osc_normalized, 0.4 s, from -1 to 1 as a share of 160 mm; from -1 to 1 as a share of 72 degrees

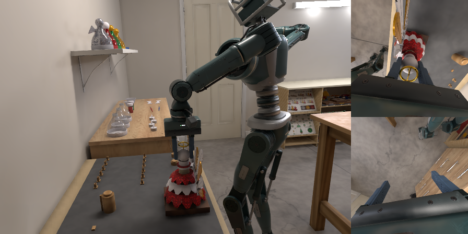R 249 -397 1186, 0 0 -100, 0 100 0, 110. L 7 666 983, 0 0 -100, 71 70 0, 39. Base. Camera -447 1228 1306, 63 -73 -26, -77 -64 -5

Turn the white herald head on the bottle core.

[0.000, 0.000, 0.000, 0.000, 0.000, 0.000, -1.00, 0.009, 0.002, 0.023, -0.004, 0.004, 0.001, 0.41, 0.000, 0.000, 0.000]
